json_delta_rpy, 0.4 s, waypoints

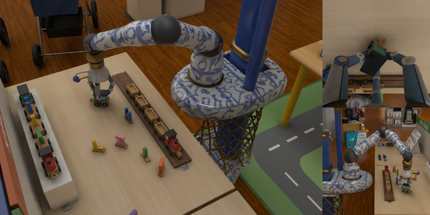R 496 -133 868, 0 0 -100, -50 -87 0, 40, tips 0 -30 147, 24 14 146, -23 14 146. Base. Camera 765 905 1796, -34 -63 -70, -88 47 0

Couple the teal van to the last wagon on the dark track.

{"arm": {"position": {"x": -24.5, "y": -13.4, "z": 50.3}, "rotation": {"roll": 0.1, "pitch": 0.3, "yaw": 9.0}, "grip": 0.18, "thumb": {"thumb_x": 0.0, "thumb_y": 6.4, "thumb_z": -1.3}, "index": {"index_x": -2.5, "index_y": -3.9, "index_z": -1.1}, "middle": {"middle_x": 1.1, "middle_y": -5.0, "middle_z": -1.1}}, "base": {"forward": 0.0, "left": -0.1, "turn_left": 0.0}}
